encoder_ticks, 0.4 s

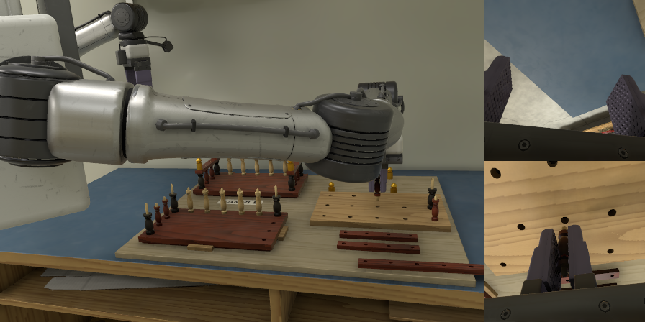R joints 78 22 -80 68 78 -91 -1, 645 -143 74, 0 0 -100, 71 -71 0, 11. L joints 153 85 -127 129 111 -106 46, 321 404 293, 0 0 -100, 0 -100 0, 94. Torso joints 261. Base. Camera 24 -777 379, 43 86 -26, 88 -46 -8
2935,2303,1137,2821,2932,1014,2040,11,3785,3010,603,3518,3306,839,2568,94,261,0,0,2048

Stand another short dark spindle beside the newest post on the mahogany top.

2939,2365,1143,3030,2952,974,2185,0,3785,3010,603,3518,3305,839,2568,94,261,0,0,2048
